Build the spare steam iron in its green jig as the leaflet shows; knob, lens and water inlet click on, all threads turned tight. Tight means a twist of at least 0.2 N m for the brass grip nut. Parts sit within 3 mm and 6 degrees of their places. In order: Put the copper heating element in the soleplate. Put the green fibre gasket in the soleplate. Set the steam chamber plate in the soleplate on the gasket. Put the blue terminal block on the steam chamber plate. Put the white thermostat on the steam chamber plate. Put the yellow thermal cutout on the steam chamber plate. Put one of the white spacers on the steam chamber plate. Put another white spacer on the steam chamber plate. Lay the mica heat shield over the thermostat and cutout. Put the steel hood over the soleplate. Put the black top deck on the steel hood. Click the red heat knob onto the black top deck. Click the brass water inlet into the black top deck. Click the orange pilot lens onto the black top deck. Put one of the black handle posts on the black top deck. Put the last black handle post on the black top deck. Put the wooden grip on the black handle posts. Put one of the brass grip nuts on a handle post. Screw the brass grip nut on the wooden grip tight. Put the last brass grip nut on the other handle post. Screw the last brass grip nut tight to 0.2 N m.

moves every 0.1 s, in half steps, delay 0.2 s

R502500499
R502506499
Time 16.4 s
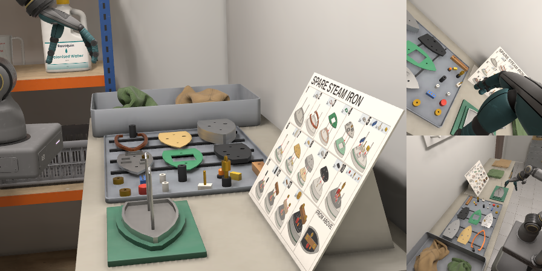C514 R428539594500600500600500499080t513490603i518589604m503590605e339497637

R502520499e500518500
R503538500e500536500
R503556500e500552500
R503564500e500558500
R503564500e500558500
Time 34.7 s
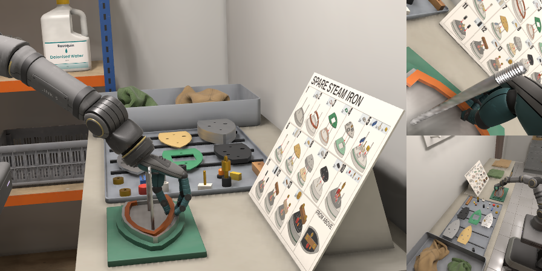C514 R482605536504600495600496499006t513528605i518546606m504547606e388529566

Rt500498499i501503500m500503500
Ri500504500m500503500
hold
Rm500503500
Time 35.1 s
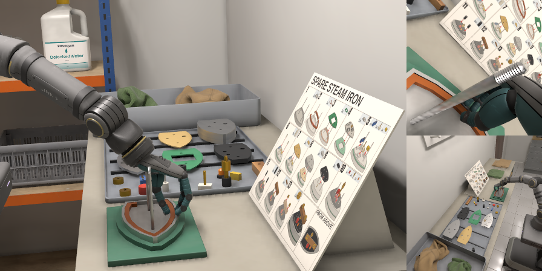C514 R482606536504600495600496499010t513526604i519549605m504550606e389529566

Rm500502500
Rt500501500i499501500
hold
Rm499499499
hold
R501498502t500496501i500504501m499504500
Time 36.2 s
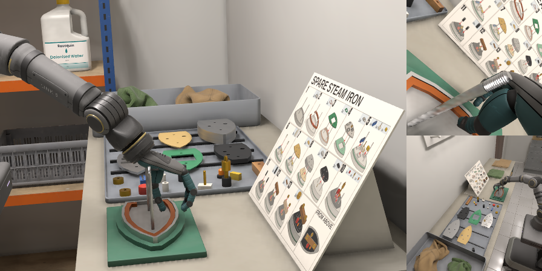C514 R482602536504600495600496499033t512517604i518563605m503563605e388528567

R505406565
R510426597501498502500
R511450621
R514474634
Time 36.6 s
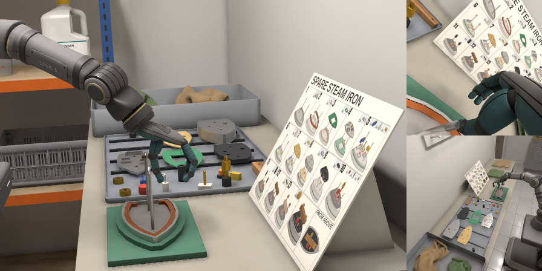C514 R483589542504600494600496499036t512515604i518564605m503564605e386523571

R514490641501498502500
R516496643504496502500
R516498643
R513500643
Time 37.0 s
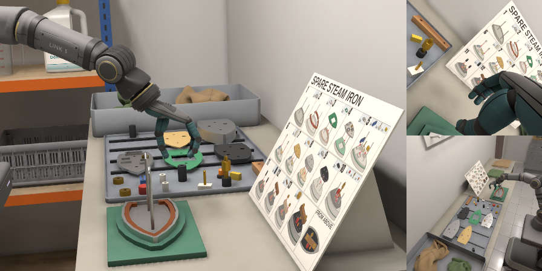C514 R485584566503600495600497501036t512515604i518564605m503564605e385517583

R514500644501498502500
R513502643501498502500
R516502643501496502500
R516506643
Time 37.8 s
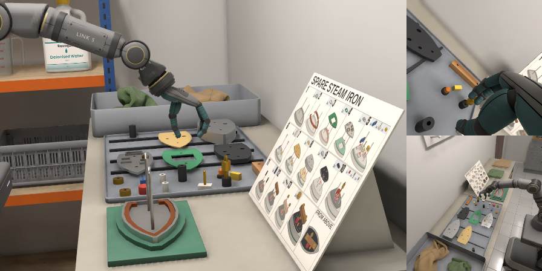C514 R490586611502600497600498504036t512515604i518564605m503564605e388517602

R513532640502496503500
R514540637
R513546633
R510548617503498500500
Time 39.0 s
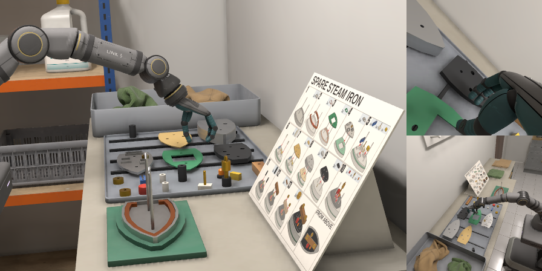C514 R494601654500600500600500506036t512515604i518564605m503564605e397533622

hold
R500506497
R500516497
R500532497
R499544498
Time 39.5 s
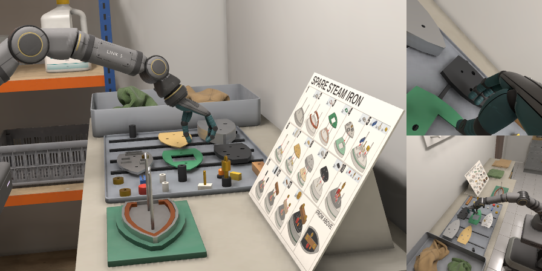C514 R494601654500600500600500507036t512515604i518564605m503564605e398533622

R499548498
R499544498503500500500
R500534497
R500522497
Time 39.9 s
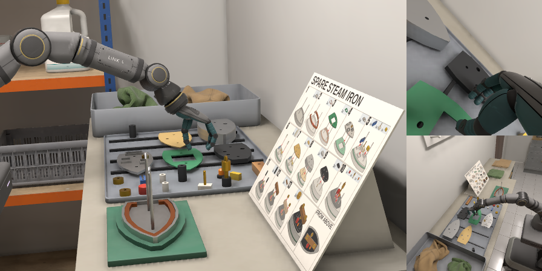C514 R494607654500600500600500507036t512515604i518564605m503564605e398535623

R500512497500500500500
hold
hold
hold
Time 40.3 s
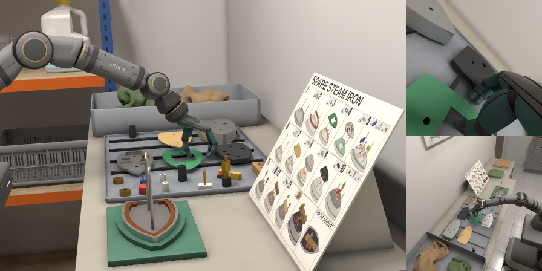C514 R494612653500600501600500507036t512515604i518564605m503564605e399536623

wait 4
R500500497
hold
hold
Rt500505500i500495500m500495500
hold
Ri500495500
Rt500504500i500495500m500496500
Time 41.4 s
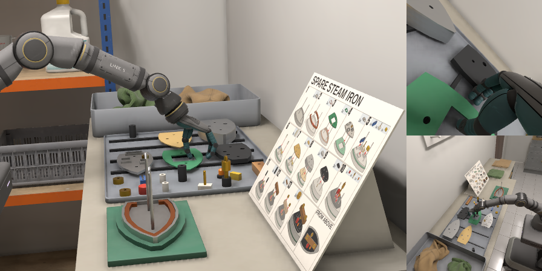C514 R494612653500600500600500507029t512518604i518560605m503560605e399536623

Ri500495500m500496500
Rt500503500i500495500m500496500
Rt500504500i500495500m500496500
Ri500499500m500496500
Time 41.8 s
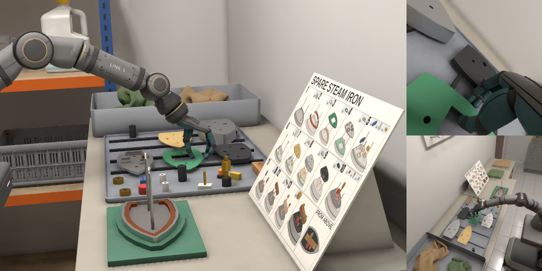C514 R494612653500600500600500507021t513521604i518555605m503556605e399536623

Rt500499500m500495500
Rt501504499i499495499m500499500
Rt501514496i499489497m500497498
Rt502524492i499485495m500495497
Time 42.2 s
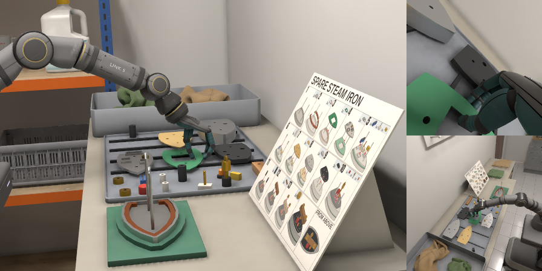C514 R494612653500600500600500507019t513521605i518553606m503553606e399536623

Rt502525491i499484494m500494497
Rm500493497
R499498498
hold
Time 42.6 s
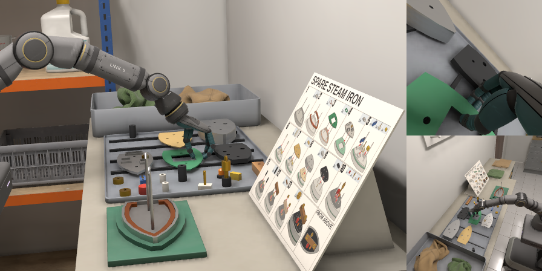C514 R494612653500600500600500507016t512523604i517552605m503553605e399536623

hold
hold
R500484500
R500466497
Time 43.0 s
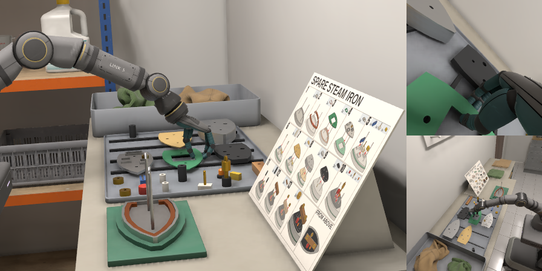C514 R494612653500600500600500507016t512524604i517552605m503553605e399536623

R499442488
R498426471
R494420444
R492420415
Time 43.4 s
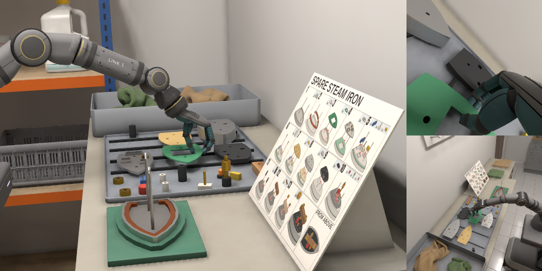C514 R494605652500600500600500507016t512524604i517552605m503553605e398533621

R489428389
R486436376
R485444372498500501500
R484448370
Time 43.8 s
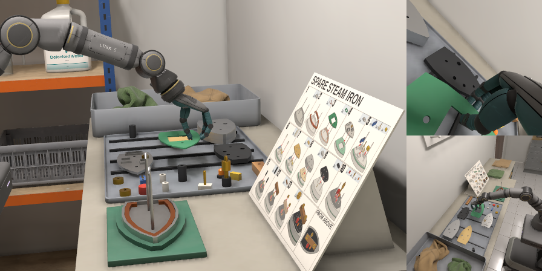C514 R492593637500600500600500507016t512524604i517552605m503553605e394524612

R486450369
R486450369
R486450369500500503500
R486450369
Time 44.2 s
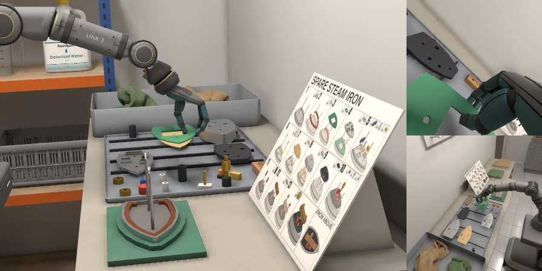C514 R490585617500600500600500507016t512524604i517552605m503553605e389518602

R485452367
R485452367
R486454366
R486456366
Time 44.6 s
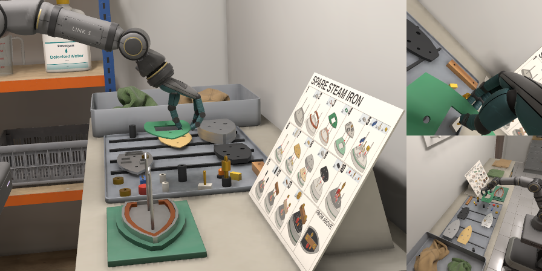C514 R488578596499600500600501507016t512524604i517552605m503553605e385516594

R488462365498500501500
R486468363
R485474362
R485480362
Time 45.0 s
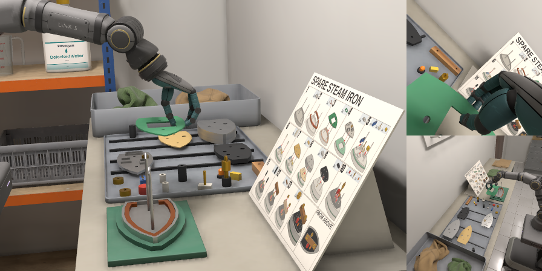C514 R486572575499600499600501507016t512524604i517552605m503553605e384516586

R485492362i500483493
R485502364498498501500
R486516379
R488526400
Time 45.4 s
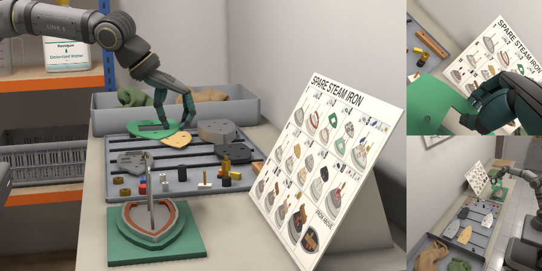C514 R484569555498600499600502507016t512524604i517552605m503553605e385518580

R492534432
R496534460
R499526483
hold
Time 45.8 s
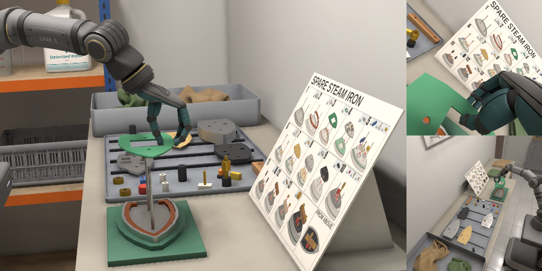C514 R482573540498600499600502508016t512524604i517552605m503552605e388524573

hold
hold
hold
hold
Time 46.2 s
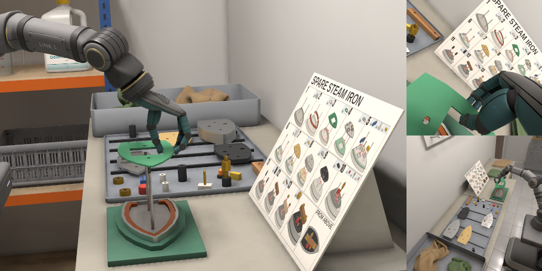C514 R482576539498600499600502508016t512524604i517552605m503552605e388525571

hold
hold
R501500502
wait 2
R498502501
R498504501504502499500
R500508500
R500508500506502498500
R500510500
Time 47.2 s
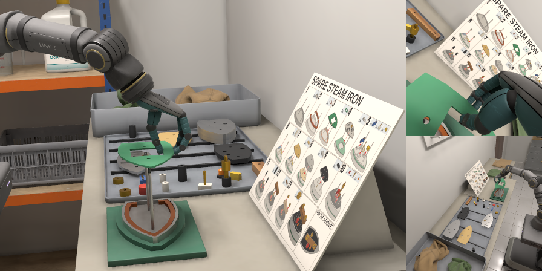C514 R482577539498600500600502507016t512524604i517552605m503552605e388525571

R500510500
R500512500503500500500
R500512500
R500512500
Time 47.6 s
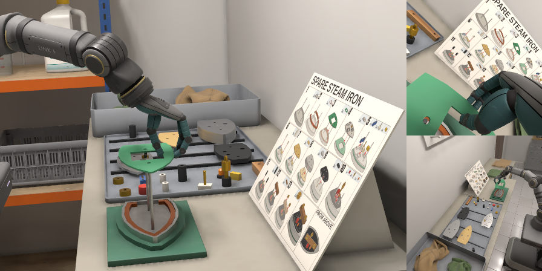C514 R482578539499600502600501507016t512524604i517552605m503552605e388525571

R500512500
R500512500
R500512500
R500512500
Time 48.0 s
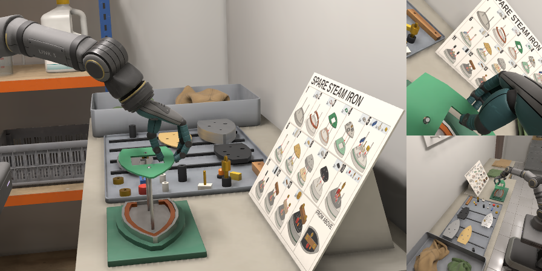C514 R482580539499600503600501507016t512524604i517552605m503552605e388525570

R500514500
R500512500
hold
hold
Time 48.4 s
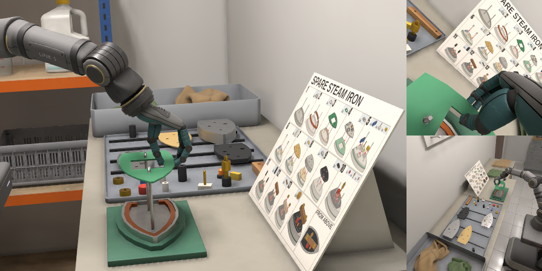C514 R482583539499600503600501507016t512524604i517552605m503552605e388526570

hold
Rt501523492m501494498
hold
hold
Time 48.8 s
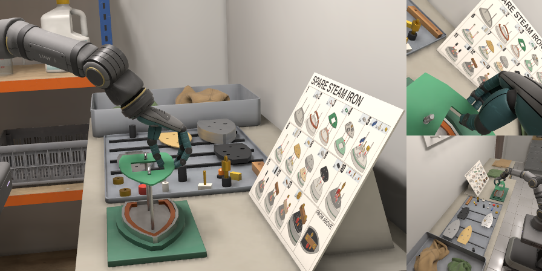C514 R482583539499600503600501507016t512523604i517552605m503552605e388526570

R501502502
R501504502497500500500
R501508502
R500510500t503524491
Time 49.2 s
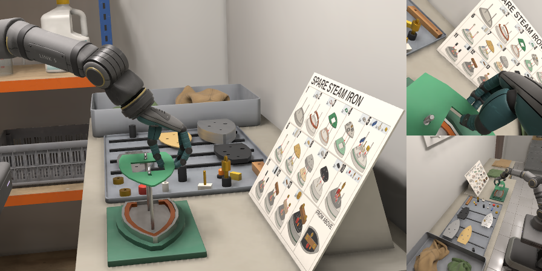C514 R482583539499600502600501507016t511523604i517552605m504553605e388526570

R500516500500500500500
R500522500
R500526500
R500528500
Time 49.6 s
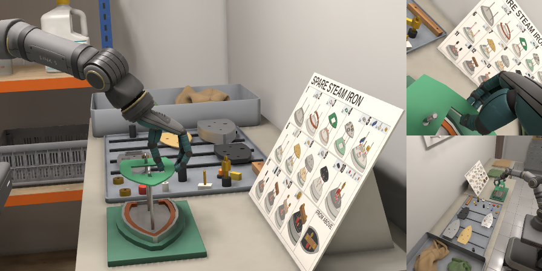C514 R482585539499600502600501507016t511523604i517552605m504552605e388526570

R500528500
R501530502
R500528500
R500528500
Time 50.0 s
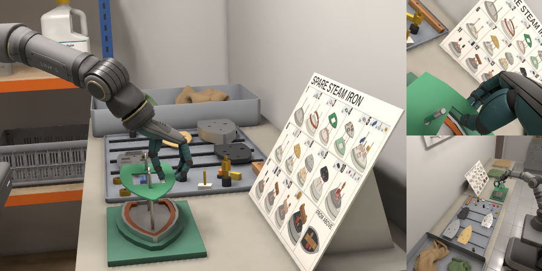C514 R482590539499600502600501507016t511523604i517552605m504553605e389527569

R500528500
R500528500
R501528502
R500528500
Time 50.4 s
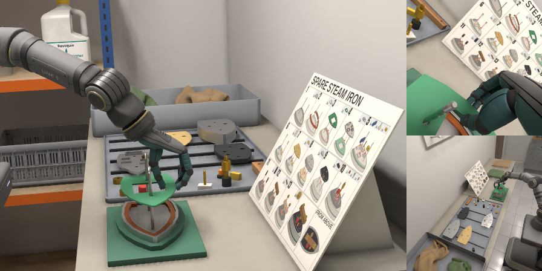C514 R482595539499600502600501507016t511523604i517552605m504553605e389528568

R500528500
R500528500t504524491m500493497
R500528500
R500528500
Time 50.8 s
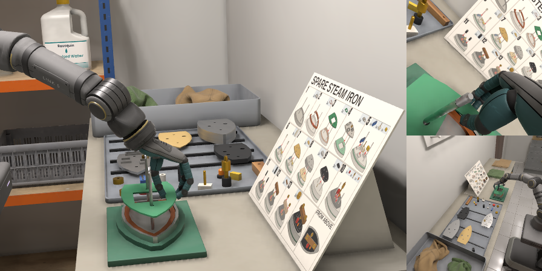C514 R482599539499600502600501507016t511523604i517552605m504553605e390529567

R500528500
R500528500
R500524500
R500518500
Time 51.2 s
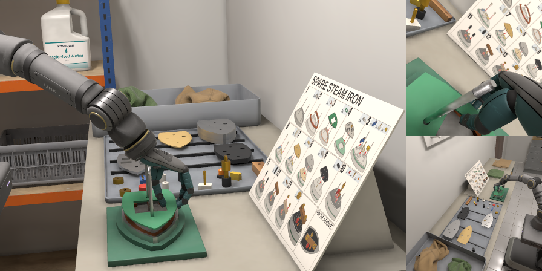C514 R482604539499600502600501507016t512523604i517552605m503552605e390531566

R500512500
R500506500
hold
Rm500495499
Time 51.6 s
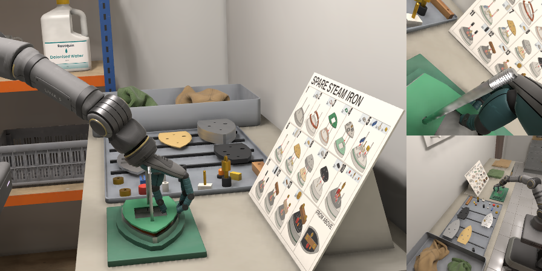C514 R482606539499600502600500507016t512523604i517552605m503552604e391531566

hold
hold
R502500499500500500500
hold
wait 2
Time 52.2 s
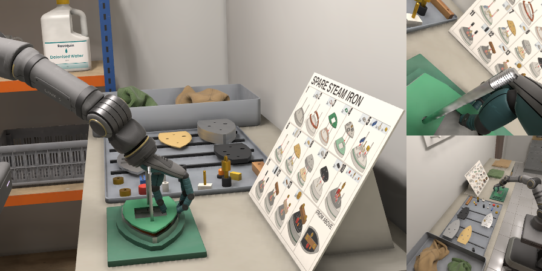C514 R482606539500600502600500507016t512523604i517552605m503552604e391531566

hold
hold
Rt501513497i500491498m500497499
Rt500501500i500499500m500499500
Rt500499500i500501500m500501500
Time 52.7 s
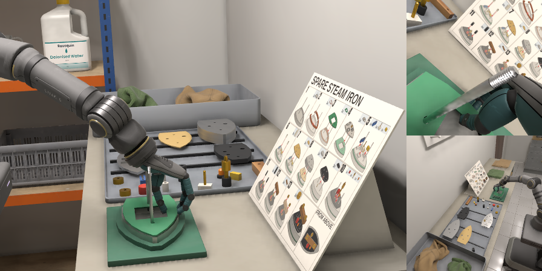C514 R482606539500600502600500507016t512523604i517552605m503552605e391531566

Rt500499500i500502500m500502500
Rt500499500m500503500
Rt500498500i500502500m500503500
Rt500497500i500504500m500504500
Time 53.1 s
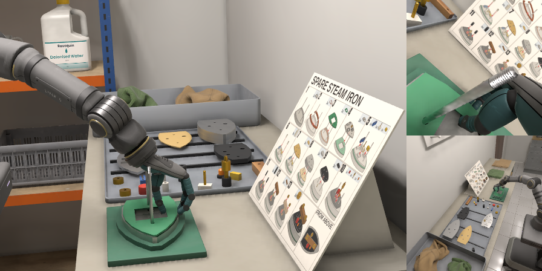C514 R482606539500600502600500507021t512521605i517554606m503555605e391531566

Rt501499500
hold
hold
hold
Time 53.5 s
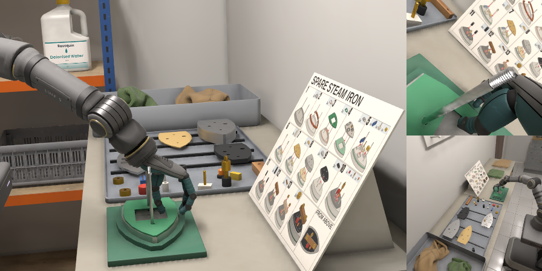C514 R482606539500600502600500507027t513519605i517558606m503558605e391531566

hold
R498490501t500501500i501501500
R500478503
R498458501
R500444503
R500440500
R500446500
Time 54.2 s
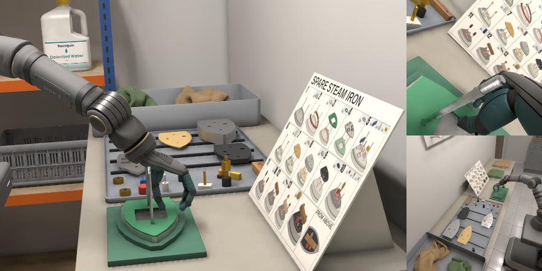C514 R482602539500600502600500507026t513520605i518559606m503558605e390529567

R500464500
hold
hold
hold
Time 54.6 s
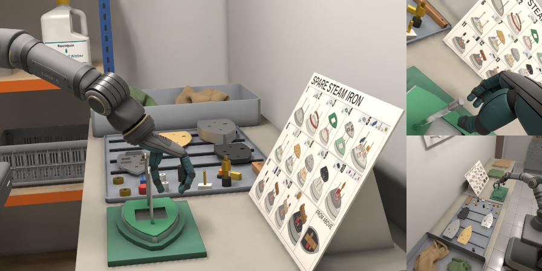C514 R482594539500600502600500507026t513520605i518559606m503558605e389527568

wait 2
Rt500497501i499504501m500497498
Rt500488501i498514501m501486488
Rt500478500i496523499m501480474
Rt500474498i496524497m502483467
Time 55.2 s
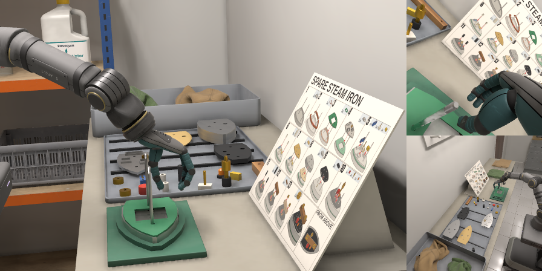C514 R482594539500600502600500507028t512518605i518562607m503556604e389527568

Ri497516497m501493474
Rm501498484
Rt500496499
Rm500500496
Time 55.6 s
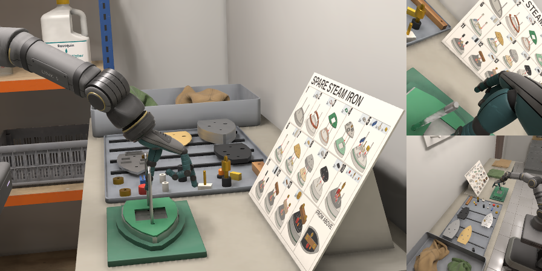C514 R482594539500600502600500507058t512492604i513588604m505537568e389527568

R500498500t500506501i499498501
R500484500t500510499i499492501
R500466500t500511494i500488496
R500440500t500512488i500489491
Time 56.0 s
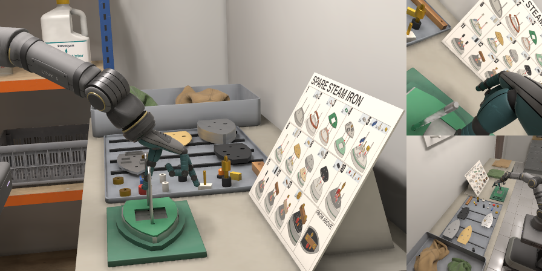C514 R482594539500600502600500507056t513493604i513587604m505537563e389527568

R499420506t500510488i500492488
R495404522t500504493i500494489
R485400545t500503496i500497494
R474426577500498497500t500501500i501500500
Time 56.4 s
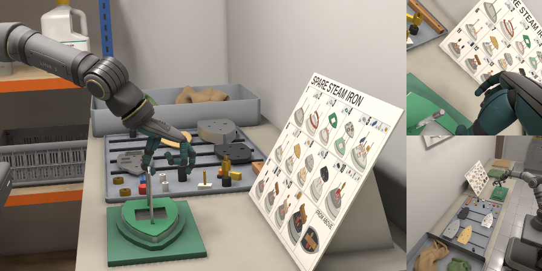C514 R482587539500600502600500507035t513507594i513573597m505537562e388526570

R465462604t501506499i501496500m500500498
R460500623500498497500t500501500i500498499m500500499
R456522629500498497500t500506499i500493497m500500498
R456534629499496496500t500498499i500501499m500500501
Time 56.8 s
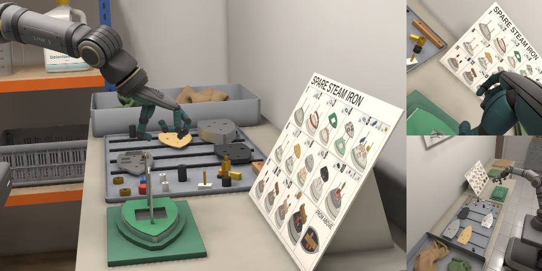C514 R478574551501600502600499507028t513512591i513568593m505537561e380516579

R455538630501496494500i500502500
R456540629t500497500
R456540629500498497500
R456540629500498497500
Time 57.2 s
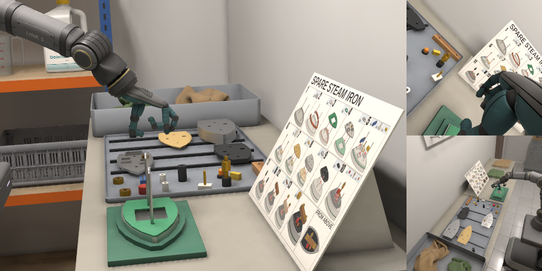C514 R471579572504600501600496509028t513511591i513567591m505537562e371509588

R455540627499496496500
R456540629501496494500
R456540629
R456540629502496496500
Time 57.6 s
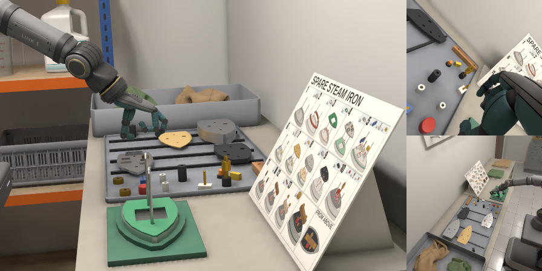C514 R465585590506600501599494510029t513511591i513568591m505537562e366507593

R458538627
R460534618502496496500
R464532607
R467530600502498496500
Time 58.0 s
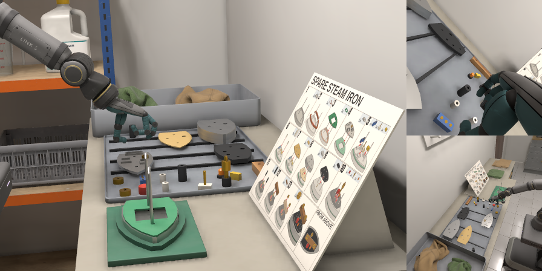C514 R457592612508600501599492512029t513511591i513568591m505537562e362506599

R467532600500498497500
R466532606499498496500
R468530602499498496500
R470526595501498494500
